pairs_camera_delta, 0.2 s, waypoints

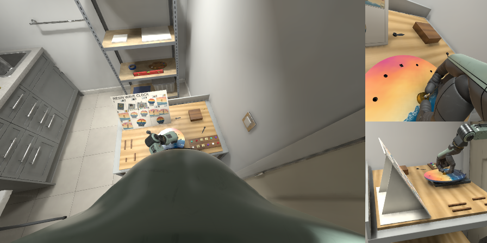R -91 155 976, 0 52 85, 79 -52 32, 6, tips 21 37 129, 24 71 130, 8 55 75, -13 52 67. Base. Camera 968, 0 -53 -85

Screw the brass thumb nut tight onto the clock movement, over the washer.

position x=-2 y=+1 z=+1 rotation rx=-0.6 ry=+5.2 rz=+8.2 grip=-6 thumb thumb_x=+5 thumb_y=+16 thumb_z=-7 index index_x=+2 index_y=-13 index_z=-6 middle middle_x=+0 middle_y=-1 middle_z=+0 ring ring_x=+0 ring_y=+0 ring_z=+0 | base forward=+0 left=+0 turn_left=+0.0
